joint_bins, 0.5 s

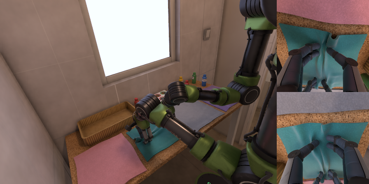R joints -45 -4 114 -38 -94 -117, 389 -7 17, 1 0 -100, -90 44 0, 17, tips 0 -18 144, 12 17 145, -12 16 145. L joints -12 -8 118 10 -71 165, 456 126 18, 1 0 -100, 90 -44 1, 18, tips 0 19 145, 12 -16 146, -12 -16 145. Torso joints 595. Base. Camera 171 510 517, 52 -72 -45, -84 -52 -13

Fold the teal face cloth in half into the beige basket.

128 128 128 128 128 128 0 128 145 120 128 114 122 128 114 122 128 128 128 128 128 128 0 128 112 120 128 141 122 128 142 122 128 128 128 128
